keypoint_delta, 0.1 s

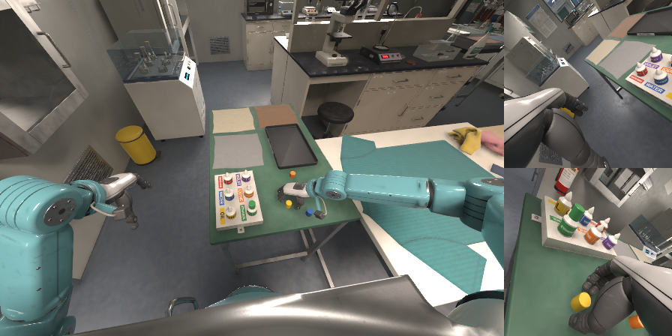R 148 601 323, -1 100 -1, -82 0 58, 44, tips 15 17 125, 21 76 126, 4 77 126. L -298 405 216, 0 100 0, 14 0 -99, 96, tips 15 12 123, 21 -106 124, 4 -106 125. Base. Head -8 50. Camera 1425, 0 77 64, 100 0 0

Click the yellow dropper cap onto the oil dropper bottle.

R500506500500500500500500500t500500500i500500500m500500500 L500500500 E499500
